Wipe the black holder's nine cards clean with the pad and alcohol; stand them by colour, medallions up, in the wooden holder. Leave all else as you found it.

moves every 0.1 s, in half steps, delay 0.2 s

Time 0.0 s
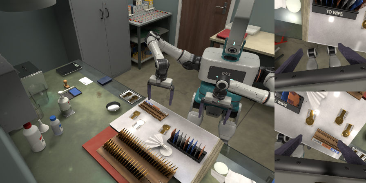C537 R529697478500600500410500544128e521622553 L602706444500600500410500543128e670652415

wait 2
L499502506504498502500
L497502517509494503500
L493502526515490504500e508502497
L493504536519486507500e512496497
L490502547524482508500e514502496
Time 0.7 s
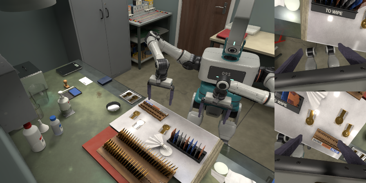C537 R529697478500600500410500544128e521622553 L602706445499600503409497542128e671653415

L489496555532478508500e522506493
L485490565539472508500e522512493
L482482570545466506500e528514491
L479470574549462506500e531510492
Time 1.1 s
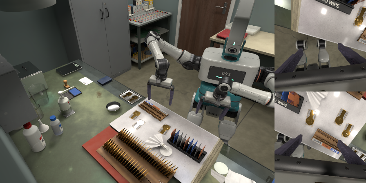C537 R529697478500600500410500544128e521622553 L599706455492597521405486527128e674653414

L478458575555456504500e533512492
L474444573562452500500e538514492
L468430564570448497500e539512493
L464416550575444491500e542514494
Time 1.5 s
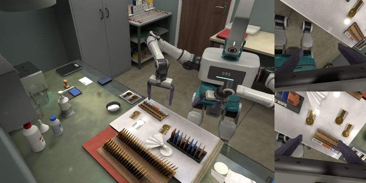C537 R529697478500600500410500544128e521622553 L595700472477583550403478491128e680655412

L461404531582442486500e543520496
Re502498499 L455398508587440483500e547520495
L452396482591438478500e548520497
L451402451595438473500e549520498
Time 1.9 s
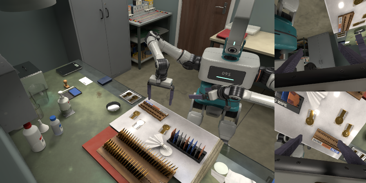C537 R529697478500600500410500544128e521622553 L587682483454550574416504446128e689658411

L454412423598438471500e549518501
L458430396602438469500e550516503
L464452377606438468500
L473476369608440467500
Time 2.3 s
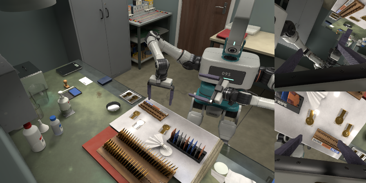C537 R529697478500600500410500544128e521622553 L577661473425510565454563437128e700661411

L480494369605444466500
L489512375604446469500
Re498500501 L499528386603446470500e517480503
L512542399599448472500e514470503
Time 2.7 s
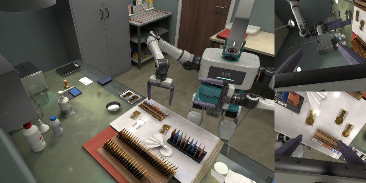C537 R529697478500600500410500544128e521622553 L571654445403495525493600496128e709662412

L524554410594446476500e507470503
L535566419588444477500e504472502
L549572429580444480500e503466505
L561576440573442480500e505470504
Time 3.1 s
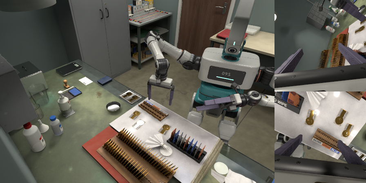C537 R529697478500600500410500544128e521621553 L573663422402511486499575566128e712657413

L569574452565442483500e505470504
L576570462557444484500e505476504
L578564470548448485500e506476506
L578556480539450486500e502480503
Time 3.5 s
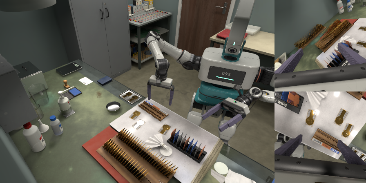C537 R529697478500600500410500544128e521622553 L586679409417540461471529591128e713651414

L573548487533454488500e498482504
L568540494528460488500e501482504
L560532493522466490500e505484504
L551524497516472492500
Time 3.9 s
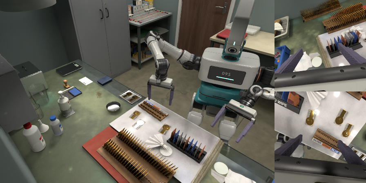C537 R529697478500600500410500544128e521622553 L603692404439561449439506579128e715647415

L540516500510478493500
L526512500507484496500
L514506500505492497500
hold
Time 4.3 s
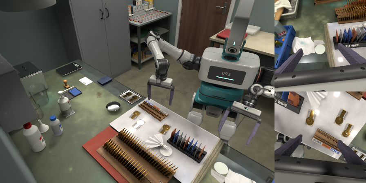C537 R529697478500600500410500544128e521621553 L614697404455571446423500564128e716645415

hold
hold
hold
R501500497498504497500
R504498492494512494500
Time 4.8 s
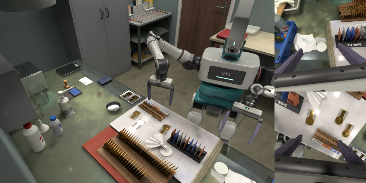C537 R529697478500600500410500544128e521621553 L616698404458573447421500561128e716644415

R507498488490518492500e500504514
R509496484487524487500e501506519
R512494478483532482500e499512524
R513490472482540476500e499516527
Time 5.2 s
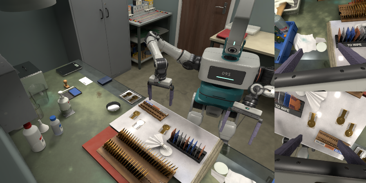C537 R530696476505600494415507553128e520622554 L616698404458573446421500562128e716644415

R513484465478546471500e498520530
R513478458475552466500e496526534
R511470452475556459500e497528535
R510462446475560452500e496534534
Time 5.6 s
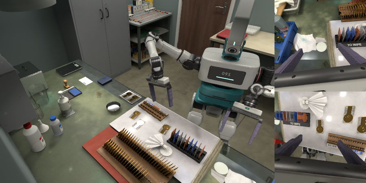C537 R532693469519595475440531574128e520626560 L616698404458573447421500562128e716645415

R506452441474564446500e495542537
R500440438475566437500e493548533
R490430435476566427500e493552529
R482422433476566417500e493554522
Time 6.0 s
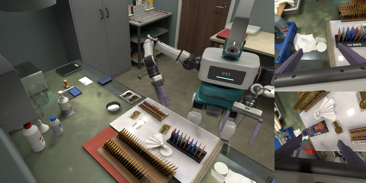C537 R534684457534576445497559580128e519633568 L616698404458573447421500562128e716644415

R474416436478564409500e492558517
R462412439478560402500e491564511
R452414443480554393500e488568501
R445418446483546387500e486566490
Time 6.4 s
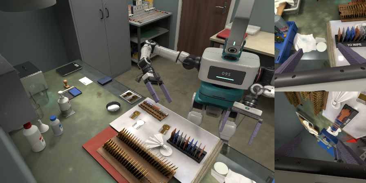C537 R529666443537540416570548553128e518645573 L616698404458573447421500562128e716645415

R439426447484540381500e487560480
R437440448484534378500e484556472
R437454448486526377500e483552461
R440468446488520376500e484542451
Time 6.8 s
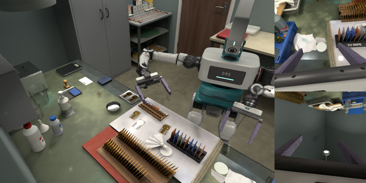C537 R516649431522500402594474521128e515659571 L616698404458573447421500562128e716645415

R450484439490514377500
R462502436494510379500
R476516434496508382500e489518436
R489526433500508387500e490502430
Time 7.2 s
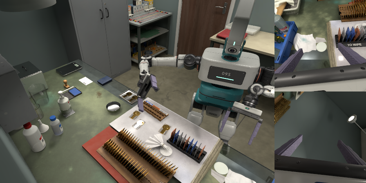C537 R504644419498482402536408516128e512669561 L616698404458573446421500562128e716645415

R503532433502508395500e492500431
R517544436505508403500e495492431
R525546443507510409500e498482432
R532546450510512417500e500470435
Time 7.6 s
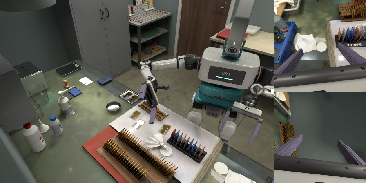C537 R503651404481492402456411516128e510671545 L616698404458573446421500562128e716644415

R536548460511516426500e502462441
R535546470512520435500e505458442
R532542479512522442500e508458447 Le500502500
R528538488512522449500e511458455
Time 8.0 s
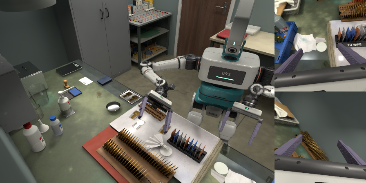C537 R510661394471513405415451519128e510665530 L616698404458573446421500562128e716644415

R524534496510524457500e513452458
R517530503510526465500e513456465 L500502500
R511522509509526470500e516458466
R506518513508526476500e514460474
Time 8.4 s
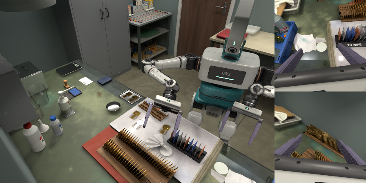C537 R516669391463532413407482533128e512656520 L616698404458573446421500562128e716645415

R503514515505524482500e513464480
R500510514504520485500e512468485
R500506514502518489500e511472488
R497504514503514493500e509480489
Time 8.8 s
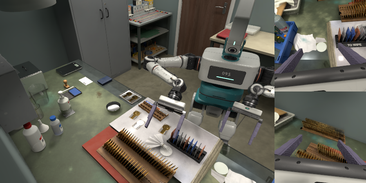C537 R518673394454543423413496550128e515647514 L616698404458573446421500562128e716645415

R498502508502510496500e507484493
R498500504501506497500
hold
hold
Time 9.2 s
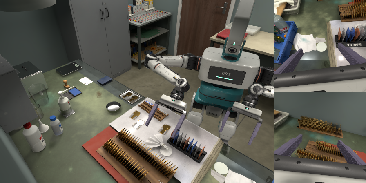C537 R517673397448546428419500558128e517642512 L616698404458573447421500562128e716645415

R500500500
B496500495
B488500484
B477501471
R499498506 L498498504 B467501459
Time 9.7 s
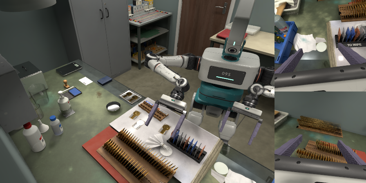C537 R517674398448547429419500559128e517642513 L616698404458573447422500562128e715645415

R499498506 B459502449
B453502440
R499498503500502500500 B448503433
B444504428
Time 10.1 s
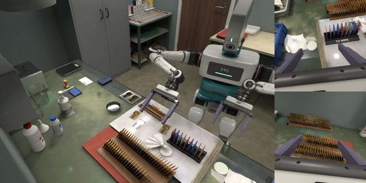C537 R509674426440547435427500568128e523642540 L608698420452573452429500571128e708645420

B442504426
B442504426
L498500501 B444504429
L500500500 B448504433
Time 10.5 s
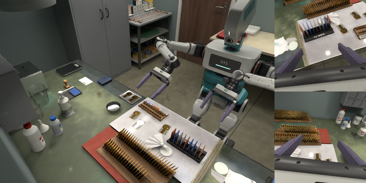C537 R503674479427547450444500583128e542642587 L599698452443573464446500584128e696645429

B454503440
B461502449
B469501460
R499502496 B478500472
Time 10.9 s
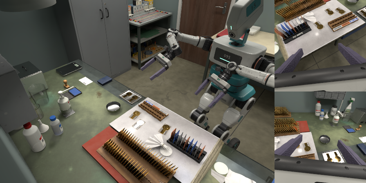C537 R509673530418547466462500592128e569642627 L597698483436573476465500594128e688645441

L501502497500500500500 B488500485
R499502496
L499502496
hold
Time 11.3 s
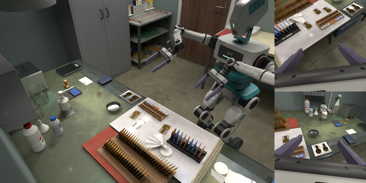C537 R515673551415547474470500596128e584642643 L598698497434573482474500596128e685645447

R500500500500498500500
hold
hold
hold
